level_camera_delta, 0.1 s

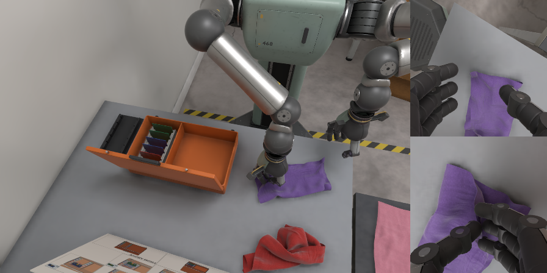R 138 852 393, 0 100 -1, -61 1 79, 0, tips 0 -5 143, 23 5 144, 0 12 147, -23 5 144. L 360 775 462, 0 100 1, 14 1 -99, 48, tips 0 33 145, 23 -32 147, 0 -32 147, -23 -32 146. Base. Camera 896, -7 83 55, 100 9 0

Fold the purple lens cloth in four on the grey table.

R484500509500508499500t500507497i500500500m500491497r500500500 L500500500500500500501t500500500i500500500m500500500r500500500 B500500500
